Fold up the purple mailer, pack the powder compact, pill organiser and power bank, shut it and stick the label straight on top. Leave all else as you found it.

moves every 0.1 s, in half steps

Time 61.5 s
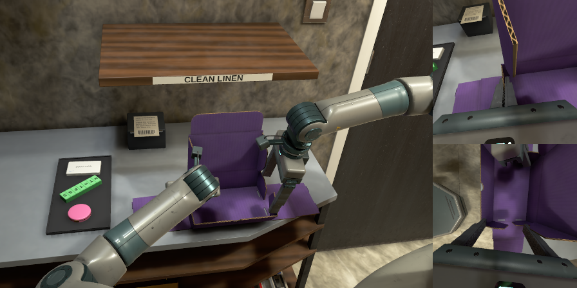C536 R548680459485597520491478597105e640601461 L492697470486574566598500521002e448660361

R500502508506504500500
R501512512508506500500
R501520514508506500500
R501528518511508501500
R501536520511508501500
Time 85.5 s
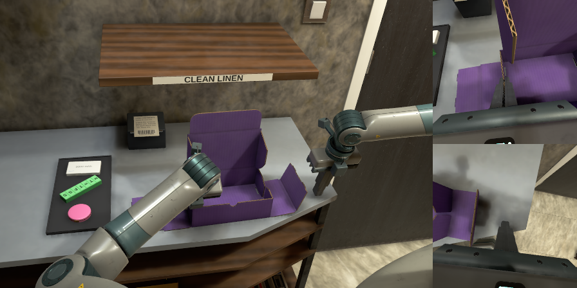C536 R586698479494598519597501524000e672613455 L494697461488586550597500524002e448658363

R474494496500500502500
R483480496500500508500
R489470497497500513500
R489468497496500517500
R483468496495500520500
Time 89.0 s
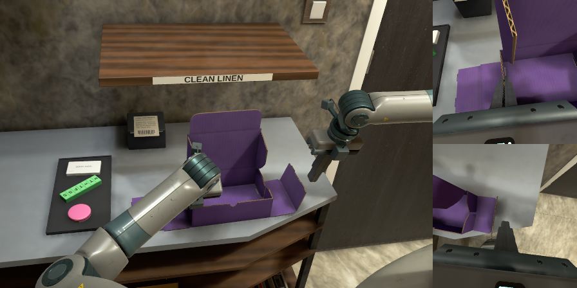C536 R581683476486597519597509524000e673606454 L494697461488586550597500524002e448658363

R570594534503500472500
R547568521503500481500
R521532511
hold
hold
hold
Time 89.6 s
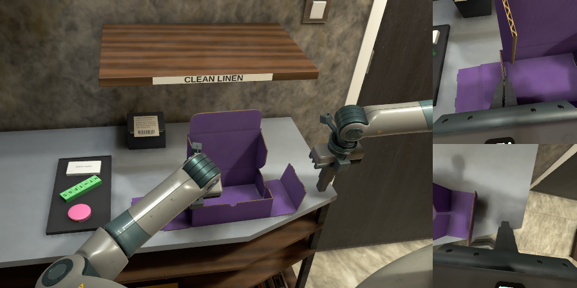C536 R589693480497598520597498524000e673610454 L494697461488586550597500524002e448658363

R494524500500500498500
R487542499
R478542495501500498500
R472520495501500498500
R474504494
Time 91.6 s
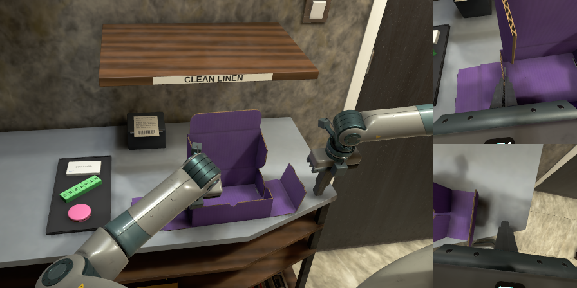C536 R586698479494598520597501524000e672612455 L494697461488586550597500524002e448658363

R474496494499500502500
R484480496498500509500
R489470497498500515500
R489466497496500517500
R483468496495500520500
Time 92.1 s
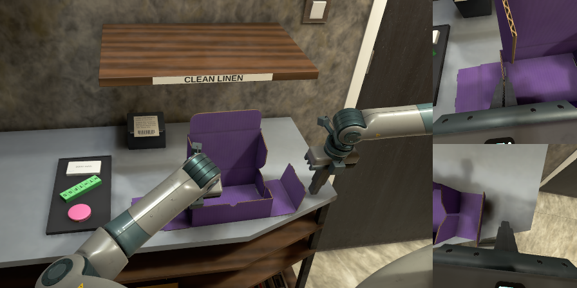C536 R583695478488597519597508523000e673612454 L494697461488586550597500524002e448658363

R476470496495500522500
R467476490495500522500
R457480484495500520510
R455486476498500517507
R458486471500500516530
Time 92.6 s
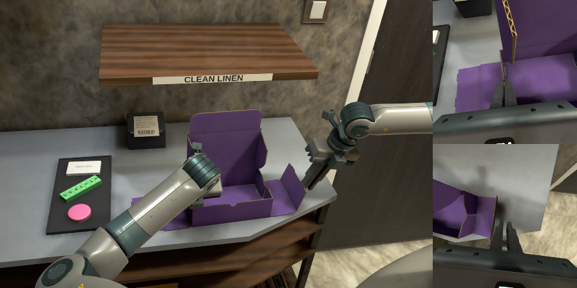C536 R575689476473595515594523523008e676613453 L494697461488586550597500524002e448658363

R460470473500502523500
R456452480499502529540e522498490
R449452484498502532527e516498492
R438464485499502529525
R425484482500502525500
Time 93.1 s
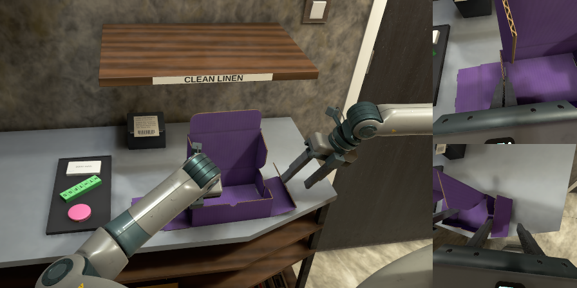C536 R565681471455588516588542521071e679613452 L494697461488586550597500524002e448658363

R410494479501502520491
R400504478504502516500
R402510477504504509500
R430508483
R465504490
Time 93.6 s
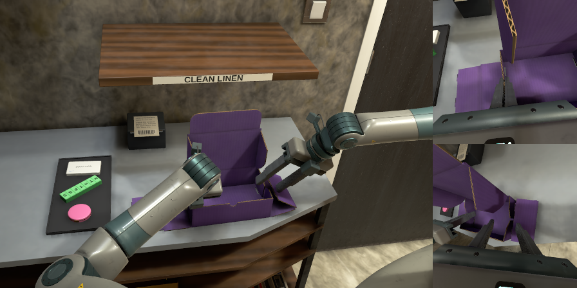C536 R546682466446582518584550520062e666618457 L494697461488586550597500524002e448658364

hold
hold
hold
hold
R537488509500498490494e517472496
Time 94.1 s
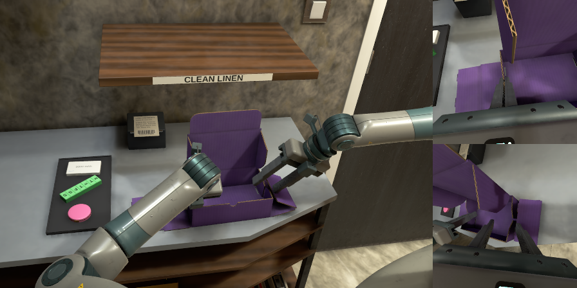C536 R545682466446582519584550520062e665618457 L494697461488586550597500524002e448658364

R575476518499496478470
R606470527500496467500
R612476528500498459478
R614482527501498454500
R613492529503498454496
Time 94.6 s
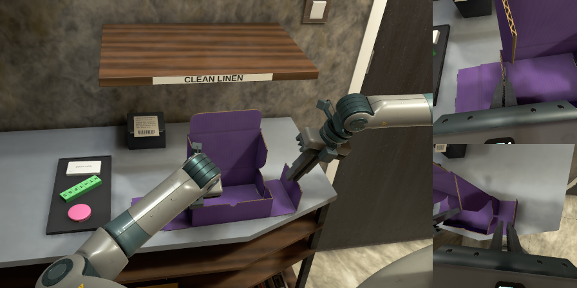C536 R565677471466592518593530523010e672608454 L494697461488586550597500524002e448658363

R605524531502498458500e509480496
R593560534503500462495e502500500
R583588535502500467500e497520503
R570596532503500470500e491526504
R547566523e495522503 Le505516497
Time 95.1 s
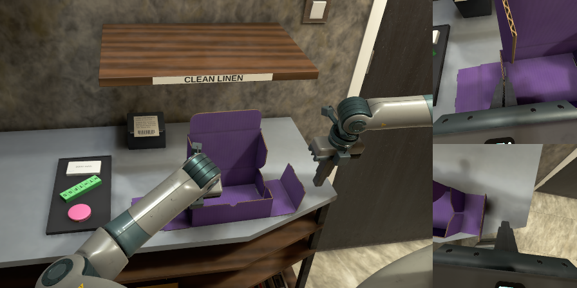C536 R586689478492598519597503524000e673608454 L494697461488586550597500524002e448658364

R521532511
R505506503501500498500
hold
hold
R458512490
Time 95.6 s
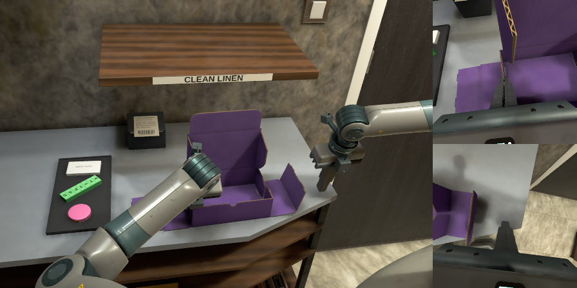C536 R589693480496598520597499524000e673609454 L494697461488586550597500524002e448658364

R421524481500500502500
R399532476500500500500
R406530478
R428522483
R451510487
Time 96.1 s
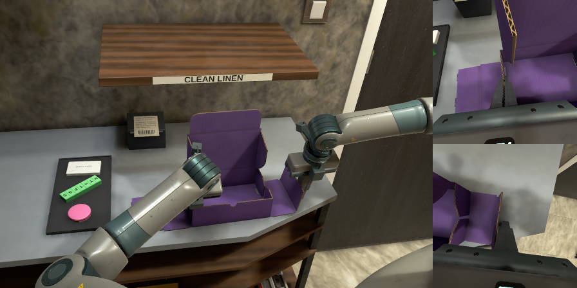C536 R571699475496598520597499524000e656613459 L494697461488586550597500524002e448658364

R471502493
R483500496
R489492499499500504500
R491482498497500511500
R489476499498500515500
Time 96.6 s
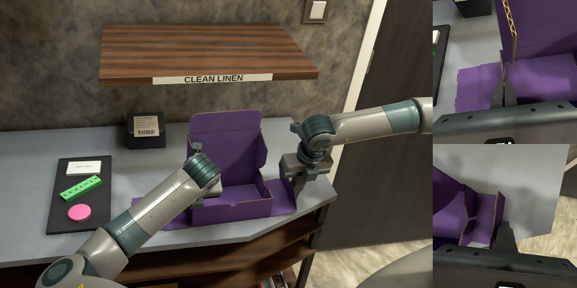C536 R568698475495598520597501523000e654613460 L494697461488586550597500524002e448658364

R489474497498498515500e525488494
R487476497497498513500e521490495 Le508514498
R487476497497500513500
R481470497495500520500
R476468494494500526500
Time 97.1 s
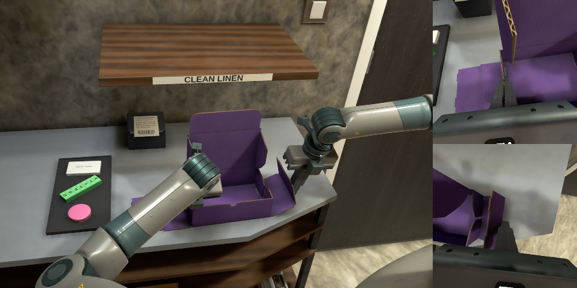C536 R566693474484597517597512523000e660612459 L494697461488585550597500524002e448658363

R465470490493498531500
R456478488493500531500
R447484486493500531500
R443488487492500527500
R446488489
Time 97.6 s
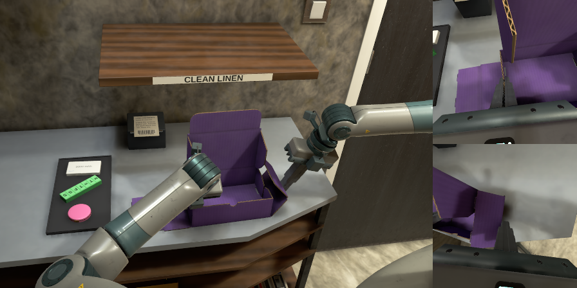C536 R557688472463592512591534522000e666615457 L494697461488586550597500524002e448658363

R456492490498498509500
R502500501
R557506513
R598502523e593496468
R605490525
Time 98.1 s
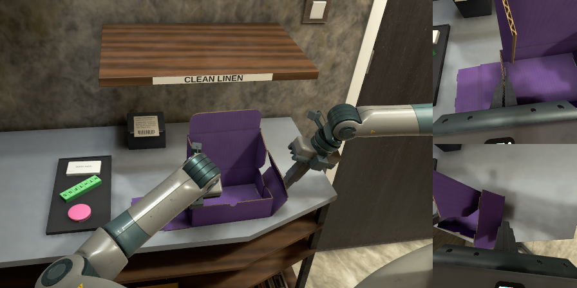C536 R561688473459591511590538522000e672616455 L494697461488586550597500524002e448658364

R575488518
hold
hold
R498500500
hold
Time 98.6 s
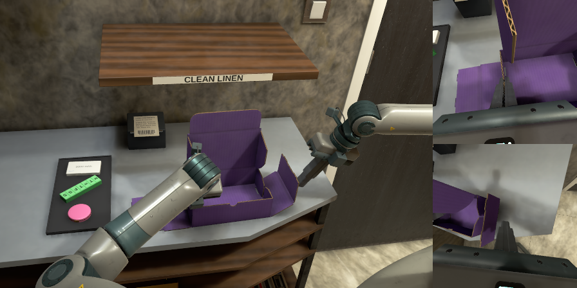C536 R571686475459591511590538522000e681615451 L494697461488586550597500524002e448658364

hold
hold
R484480485500502506512
R471466474500502515538
R469470475499502521500
R475492484498502523529
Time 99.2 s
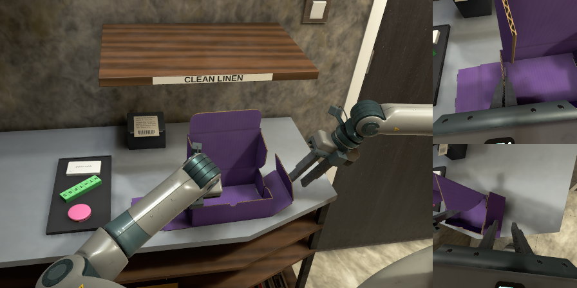C536 R567682472452587512587545521053e682615450 L494697461488586550597500524002e448658364

R479510491496502526500
R476520494497502528510
R463524491496500532500
R452526489498502532479
R447512486500502523500
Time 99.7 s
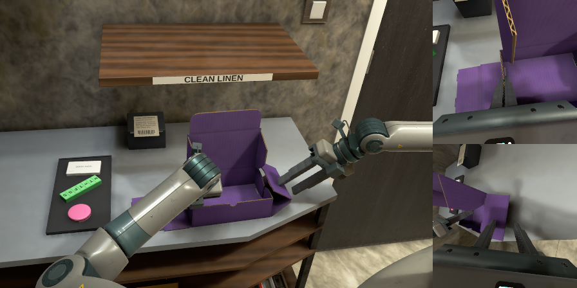C536 R560686470434574511575564518049e687623448 L494697461488586550597500524002e448658364

R447496486502504510500e471508516
R443484486505502495503
R438484485508502482509
R434488482510502473500
R436494483511502468500
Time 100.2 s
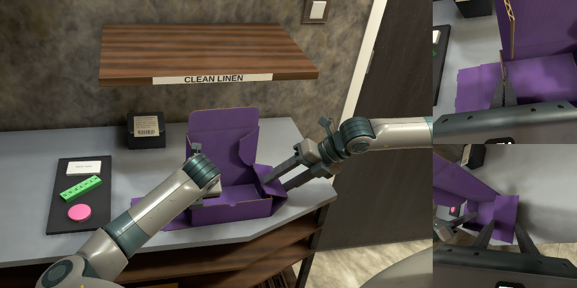C536 R550682467440578516580557520057e676621453 L493697461488585550597500524002e448658363

R451496487509502477500
R474498494
hold
hold
R483504496506502492497
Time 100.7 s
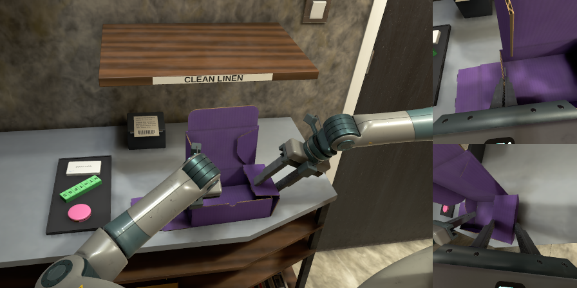C536 R545682466446582519584550521057e666619457 L493697461488585550597500524002e448658363

R471508493512504483500
R471512493517504471500
R481518497517502463500 L503536495
R494522500518502458500
R499526502518502458500
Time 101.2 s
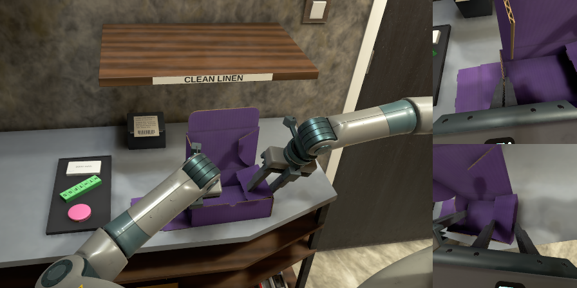C536 R542685465468590531594525524054e648614461 L493697461488585550597500524002e448658364

R504528507518500458497
R511528512518496458497
R525528518519486462500
R534528522520478466500
R546524528517472469500
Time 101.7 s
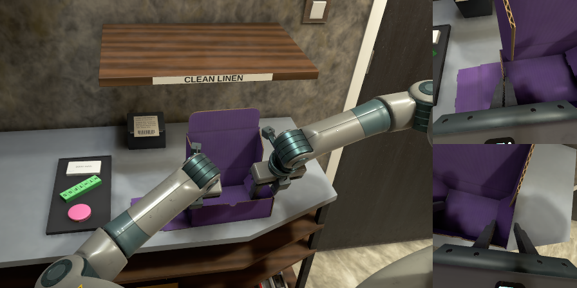C536 R546692468491590542594494534052e632610462 L493697461488586550597500524002e448658364

R544512526515468471500
R528496520514466474500e498468499
R514482513513466476500e487464497
R500472506513464478500
R495468505511464479500
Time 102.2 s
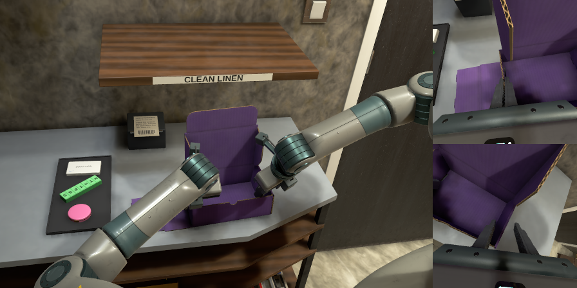C536 R548690471493587549579475556053e630605461 L494697461489585551597497525002e448658363

R493468504511464477500
R493470504510466475500
R492474502510466473500
R492478502510466473500
R492482502510468473500
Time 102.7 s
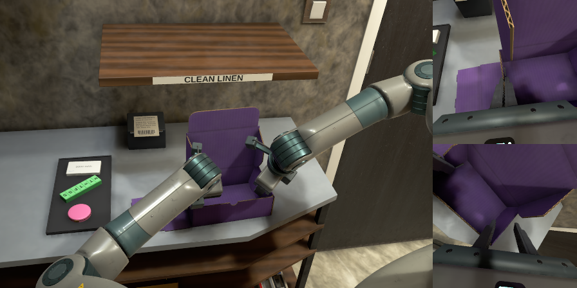C536 R546684471495584554556458571052e625598460 L494697461487586550597500525002e449658364

R492486502509468471500
R494490501507470469500
R497496503505470470500
R499502504505470470500
R501508506505470470500
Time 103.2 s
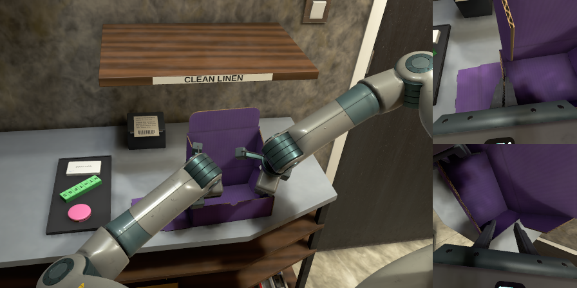C536 R544683472499582557527445579052e618593458 L494697461487586550597500525002e449658364

R504516507506470474500
R508524508506468476500
R515528509507466480500
R519528510506466482500
R517534510503476487500
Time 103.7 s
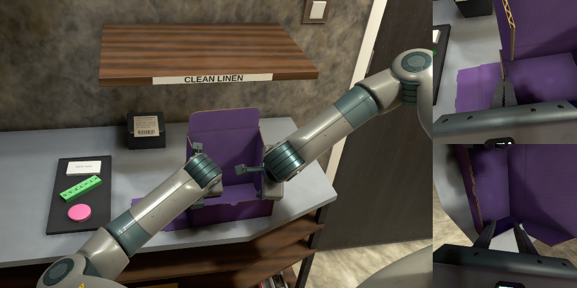C536 R543685472495579561499439579052e615591458 L494697461487586550597500525002e449658364

R515542509
R515542509
R515540509499498494500
hold
hold
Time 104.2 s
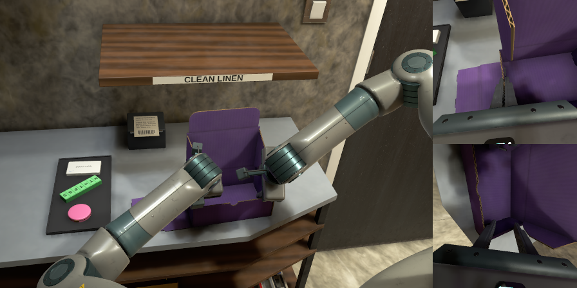C536 R543686472495579562496438578052e616592458 L494697461487586550597500525002e449658364

hold
hold
R504514509499506494512
R495494505497510497506
R486484493496510499500
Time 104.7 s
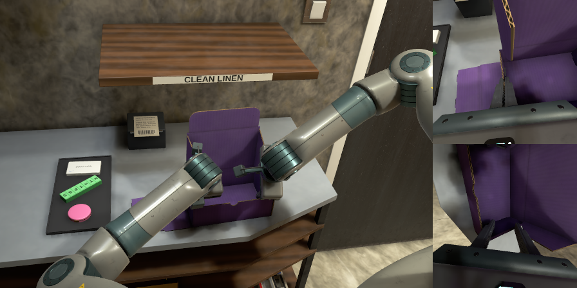C536 R543686473498580560498440580057e614591457 L494697461487585550597500525002e449658364

R475474484499506504485
R467484477496506516500
R466506478490506525486
R469522483485504533500
R472526486482500535488
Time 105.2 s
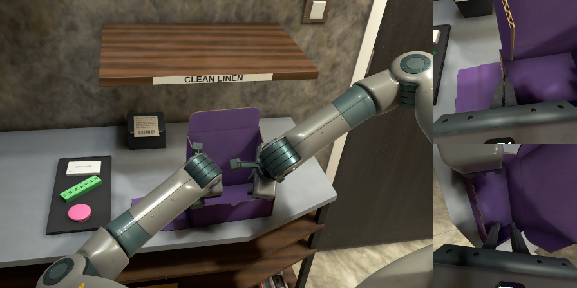C536 R536685468488582555510446583017e615593458 L494697461487586550597500525002e449658364

R477526489482494533500
R480524493484488533491
R482526494483482531500
R487528497483480529495
R489538499485484524500
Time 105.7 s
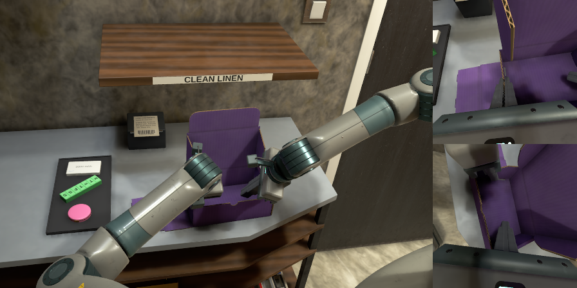C536 R532691467463583541513461591000e631602461 L494697461487586550597500525002e449658364

R493548498490488517500
R495554497
R498552499
R498536500500500502500
hold
